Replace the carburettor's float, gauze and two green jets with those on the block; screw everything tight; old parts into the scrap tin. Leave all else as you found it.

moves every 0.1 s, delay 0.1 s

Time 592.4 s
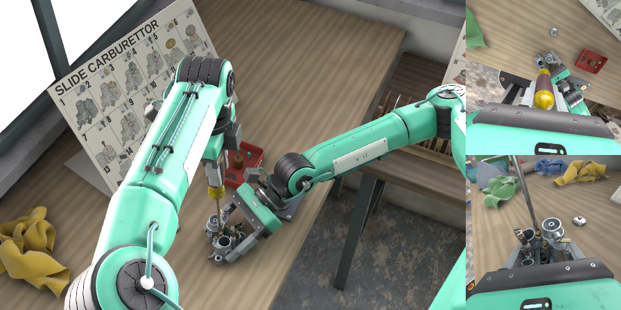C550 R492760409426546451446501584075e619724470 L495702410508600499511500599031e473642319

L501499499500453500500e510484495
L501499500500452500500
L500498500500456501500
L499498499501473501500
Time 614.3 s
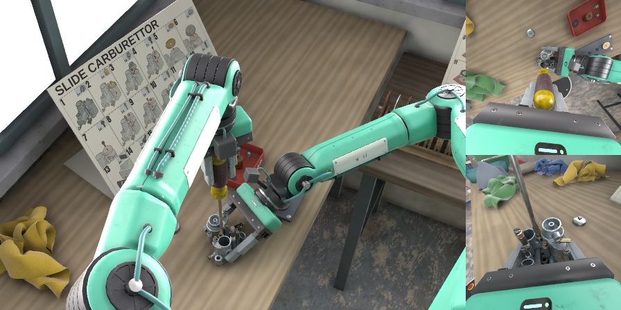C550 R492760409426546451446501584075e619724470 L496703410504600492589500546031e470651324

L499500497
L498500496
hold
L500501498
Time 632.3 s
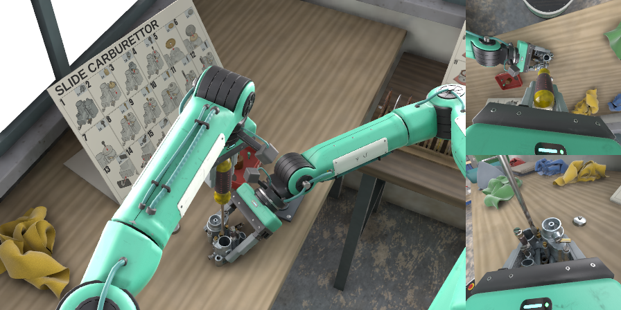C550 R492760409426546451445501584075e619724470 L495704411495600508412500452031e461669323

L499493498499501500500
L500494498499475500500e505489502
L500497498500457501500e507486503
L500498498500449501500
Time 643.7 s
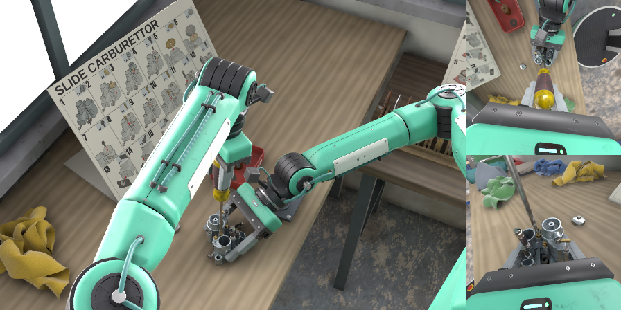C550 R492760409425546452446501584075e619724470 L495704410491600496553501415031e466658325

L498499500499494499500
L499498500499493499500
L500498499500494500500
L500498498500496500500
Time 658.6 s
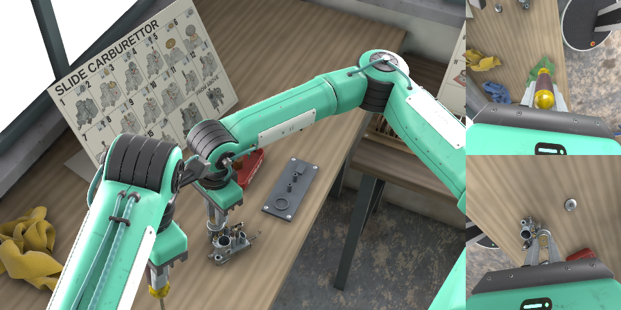C550 R492744415500600500435500576018e573694462 L473682350493600494561500421031e457649265

hold
R501500499
R501501499
hold
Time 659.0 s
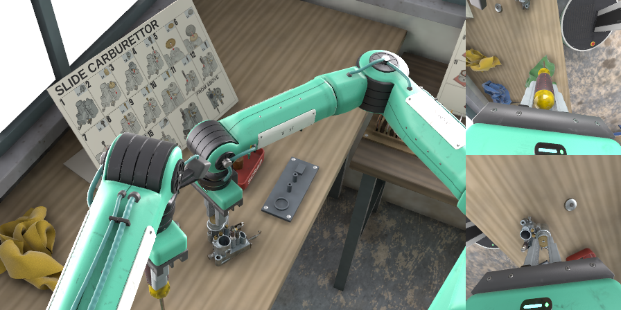C550 R492745415500600500435500576018e573694462 L473682350493600494561500421031e457649265

R501499500
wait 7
R501500499
hold
hold
R500500499
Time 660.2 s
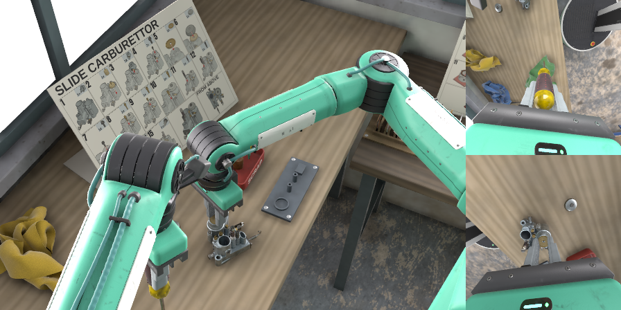C550 R492745415500600500435500576018e573694462 L473682350493600494561500421031e457649265

hold
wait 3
R500500499
hold
R500500499
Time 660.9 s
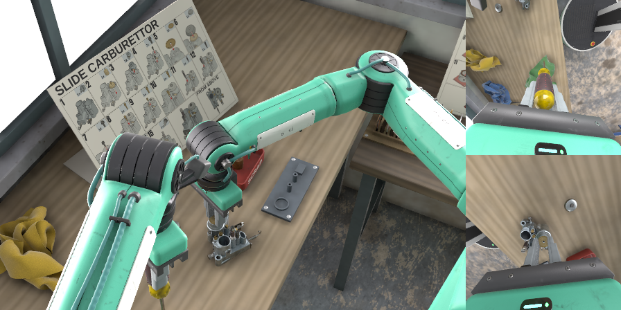C550 R492745415500600500435500576018e573694462 L473682350493600494561500421031e457649265

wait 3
R500499500
R500498500
R501496500
R502494500
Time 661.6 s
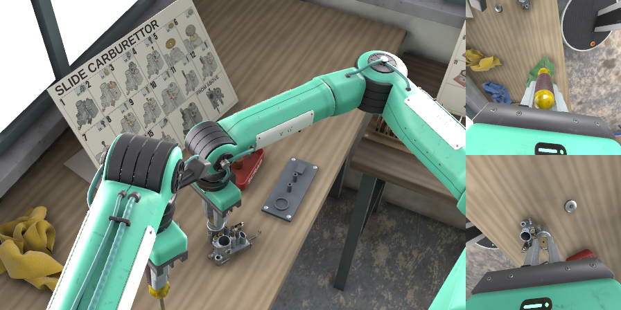C550 R491744415500600500435500576018e572694461 L473682350493600494561500421031e457649265

hold
hold
hold
R494490501500500500528
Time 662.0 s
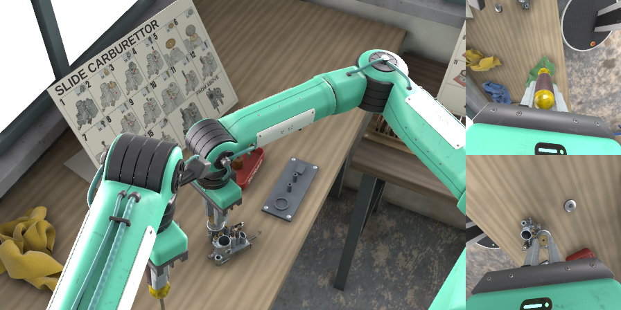C550 R491743415500600500435500576018e573694462 L473682350493600494561500421031e457649265

R486483504
R472486508
R459496512
R455505514
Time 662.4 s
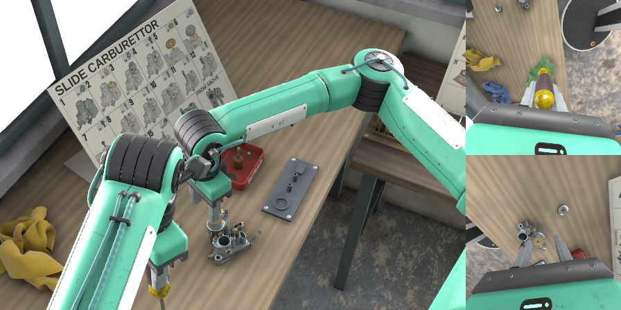C550 R482739418500600500435500576046e565691457 L473682350493600494561500421031e457649265

R460514513
R476527508
R492537503
R501536500
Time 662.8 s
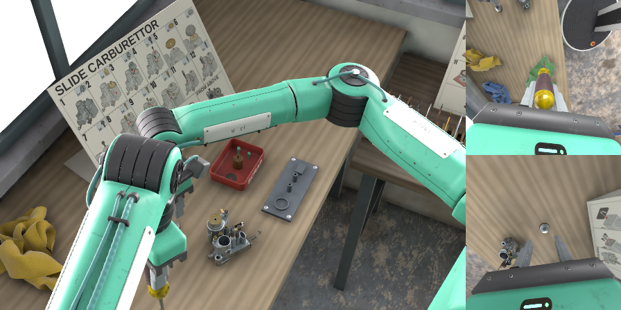C550 R468747422501600499435501576046e557697451 L473682350493600494561500421031e457649265

R502527500
R501514500
hold
hold
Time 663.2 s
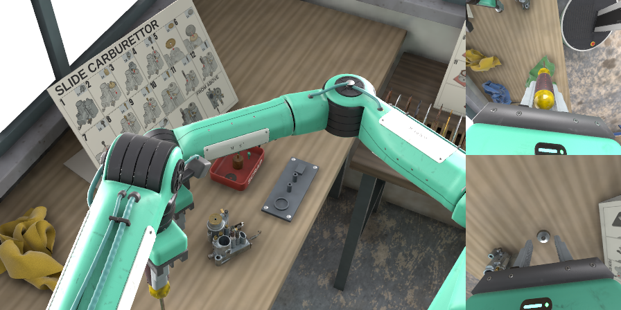C550 R468757422500600500435500576046e557701451 L473682350493600494561500421031e457649265

hold
R501506500
R501512500
R501512500
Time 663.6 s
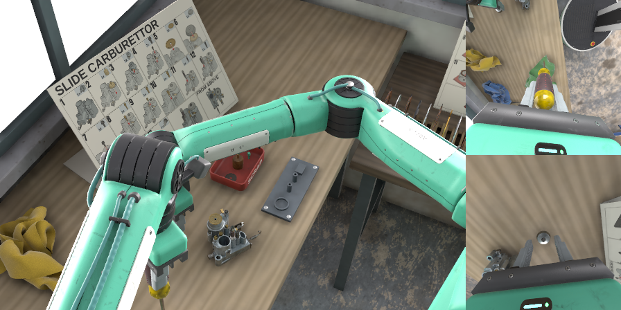C550 R468760422500600500435500576046e557702451 L473682350493600494561500421031e457649265

R501507500
R502505500
R502504500
R501502500
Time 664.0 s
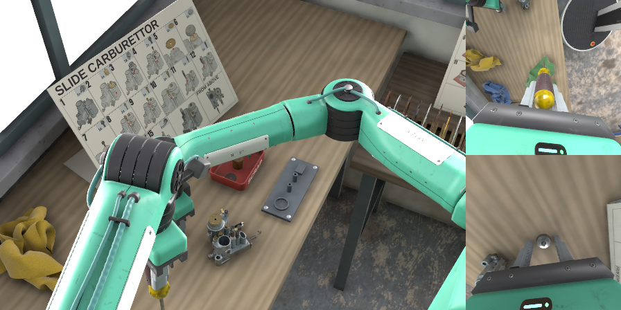C550 R468763422500600500435500576046e557704451 L473682350493600494561500421031e457649265

hold
hold
hold
R501499500500500500496
hold
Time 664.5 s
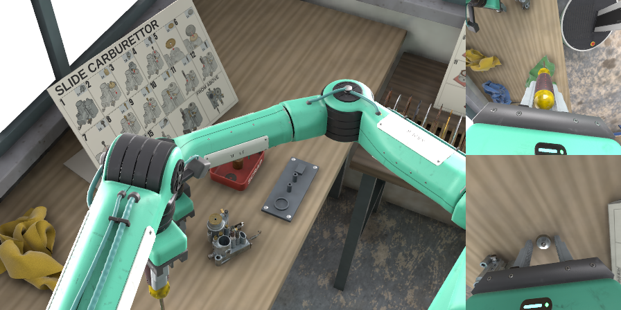C550 R468763422500600500435500576043e557704451 L473682350493600494561500421031e457649265

R501499500500500500496
hold
R502499500500500500496
hold
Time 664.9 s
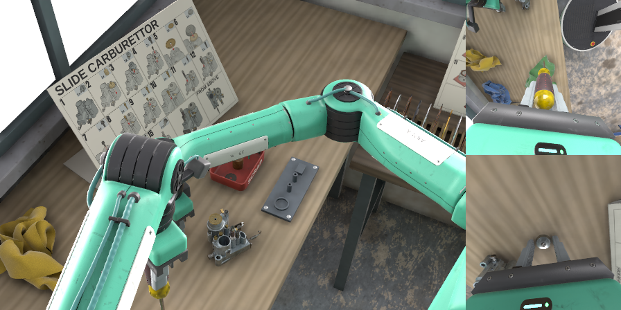C550 R468763422500600500435500576035e557704451 L473682350493600494561500421031e457649265

R501499500500500501496
hold
R501499499500500500496
hold
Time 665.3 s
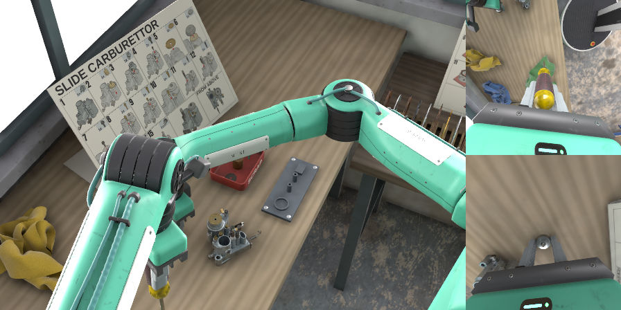C550 R468763422500600500435500576031e557704451 L473682350493600494561500421031e457649265

hold
hold
R501495500500500500505
R501491500
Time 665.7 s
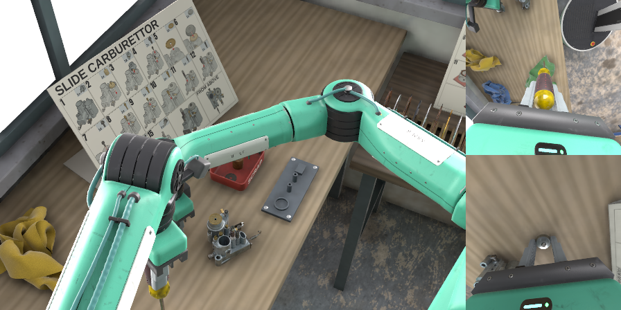C550 R468763422500600500435500576031e557703451 L473682350493600494561500421031e457649265

R501484500
R502476500
R501466500
R502460499
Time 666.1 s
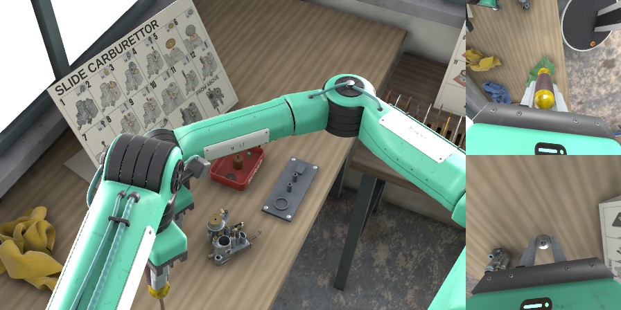C550 R468753422500600500435500576031e557699452 L473682350493600494561500421031e457649265

R506457498
R513460496
R527474493
R540490490
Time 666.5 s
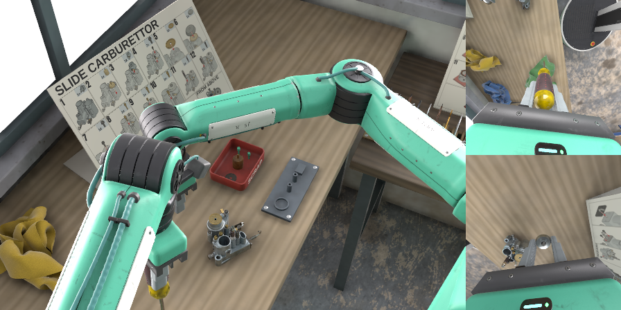C550 R474738420500600500435500576031e561691454 L473682350493600494561500421031e457649265

R544498488
R541501489
R529505492
R518509495
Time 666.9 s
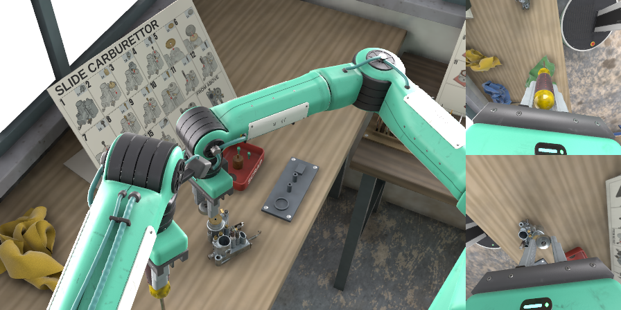C550 R490738416499600500435500576031e572692461 L473682350493600494561500421031e457649265

R508507497
hold
R501500499
hold
hold
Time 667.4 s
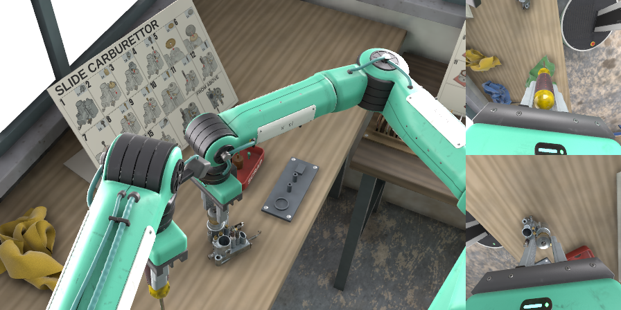C550 R492740415500600500435500576031e573693462 L473682350493600494561500421031e457649265

hold
R501502499
R500505499
R500505499501499501500
R500504499
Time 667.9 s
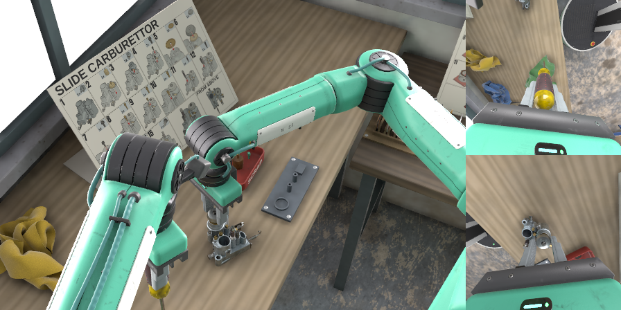C550 R492742415500600500435500576031e573694461 L473682350493600494561500421031e457649265

R501502499500500500500
hold
hold
R501500500
R501501500
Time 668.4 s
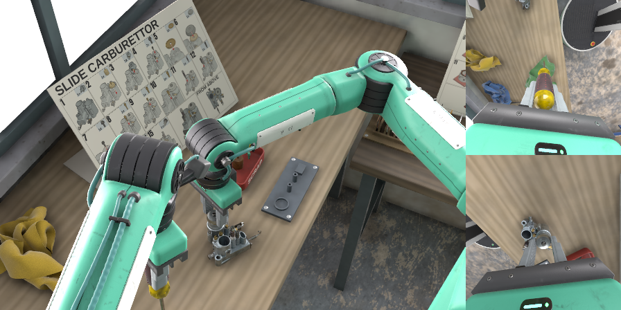C550 R491743415500600500435500576031e572694461 L473682350493600494561500421031e457649265

R502501500
R502501500
hold
R502500500
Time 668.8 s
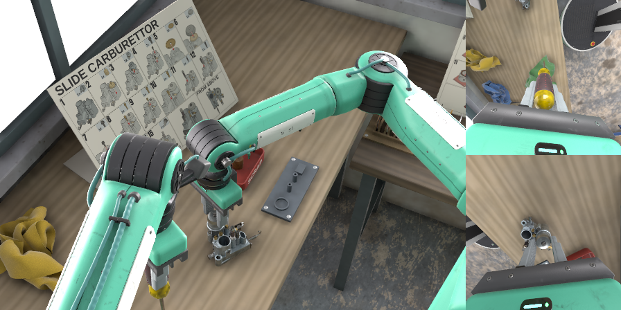C550 R492744415500600500435500576031e573695462 L473682350493600494561500421031e457649265

R502500500
R501501500
R501501500
hold
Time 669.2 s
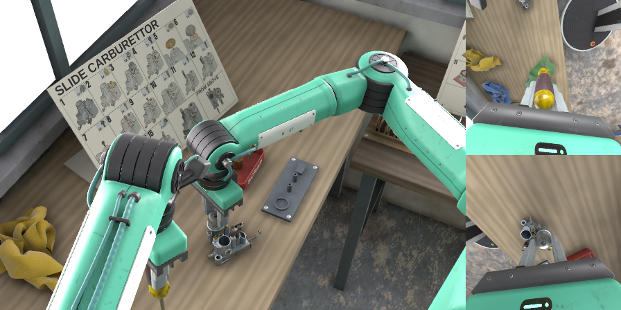C550 R492744415500600500435500576031e573695462 L473682350493600494561500421031e457649265

hold
R501500500
R501501500
hold
hold
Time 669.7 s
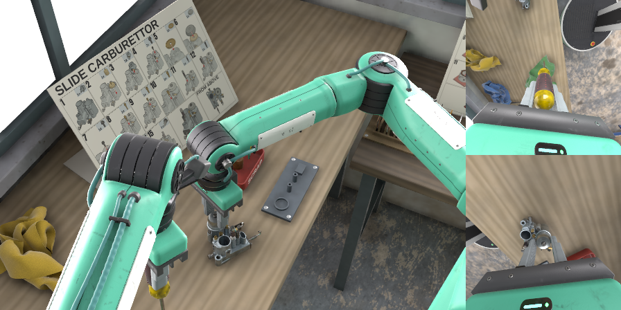C550 R492745415500600500435500576031e573695462 L473682350493600494561500421031e457649265

hold
R501500500
hold
R501500500
R501500499
hold
R501500500
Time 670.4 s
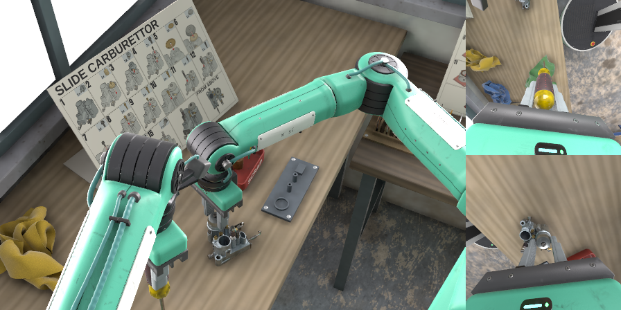C550 R492745415500600500435500576031e573696462 L473682350493600494561500421031e457649265

R501501500
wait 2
R501501499
hold
R501502499
hold
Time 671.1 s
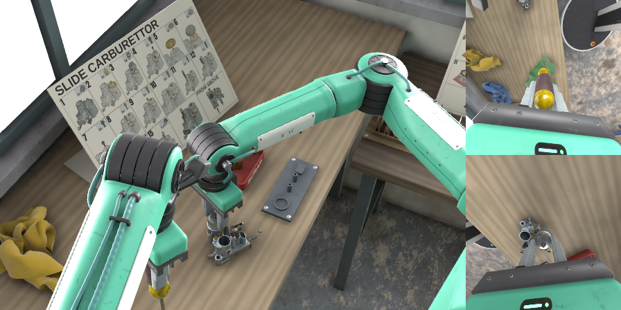C550 R492745415500600500435499576031e573696462 L473682350493600494561500421031e457649265

hold
R501503500
hold
R501499500
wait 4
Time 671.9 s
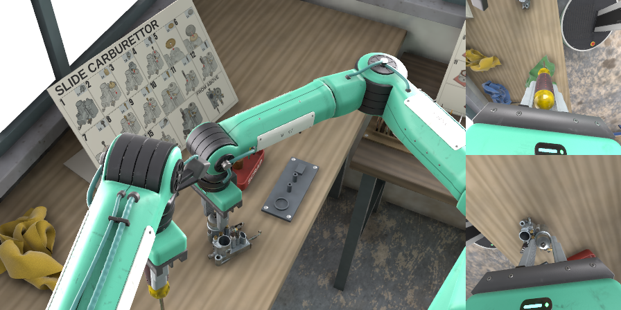C550 R492746415500600500435500576031e573696462 L473682350493600494561500421031e457649265

hold
R501499499500500500510
R501499499500500500507
hold
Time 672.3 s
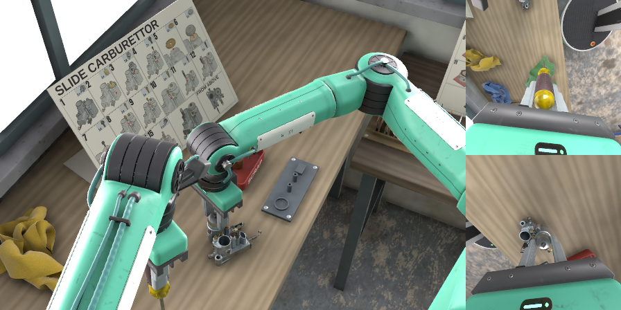C550 R492745415500600500435500576041e573696462 L473682350493600494561500421031e457649265

hold
hold
hold
R501486500500500501540 L502499504500495500500
R502474500499500502540 L503500509500489500500
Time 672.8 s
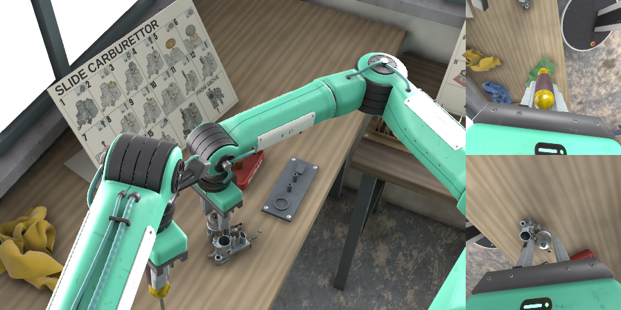C550 R492744415500600500435499576051e573695462 L473682351493600494564500423031e457648266

R504475499495501507540 L504500513500485500500
R507484499491502512528 L504500515500483501500
R508489500490502514500 L504500517500482501500
R507492500490502514500 L504501517500481500500e504492516
